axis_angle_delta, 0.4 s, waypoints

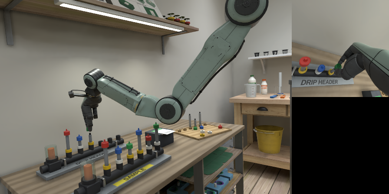R 760 -32 158, 2 -3 -100, 75 -66 3, 10, tips 21 36 148, 21 74 150, 9 54 76, -14 52 68. Base. Camera 102 762 378, 40 -91 -10, -92 -40 -6

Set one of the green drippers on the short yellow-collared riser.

position: -0.1 -0.3 -1.2; rotation: 0.65 -0.63 0.42 0.1; gripper: 0.0; thumb: 0.2 1.2 -0.3; index: 0.1 -1.1 -0.3; middle: 0.0 0.0 0.0; ring: 0.0 0.0 0.0
base: 0.0 0.0 0.0
